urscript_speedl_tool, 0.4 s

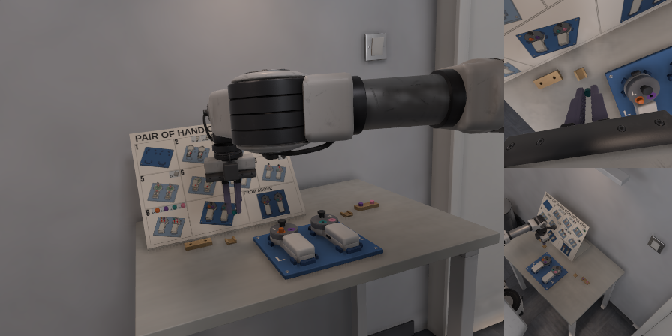R -68 274 757, -1 100 -1, 99 1 13, 11. Base. Camera 361, -2 23 97, 100 9 0

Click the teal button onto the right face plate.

speedl(in_tool([-0.057, 0.268, -0.002, 0.01, -0.01, 0.11]), a=5)
rq_move(255)
set_base([0.000, 0.000, 0.000])
